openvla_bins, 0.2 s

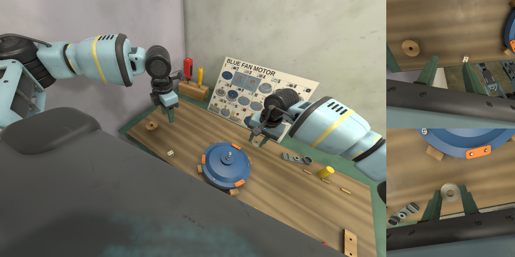R 266 54 580, -1 64 77, -80 -46 38, 35. L -99 -52 548, -1 65 76, 56 63 -53, 47. Base. Camera 576, 0 -64 -77

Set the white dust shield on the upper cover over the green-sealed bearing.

104 125 102 129 144 146 72 128 128 128 128 128 128 109 128 128 128
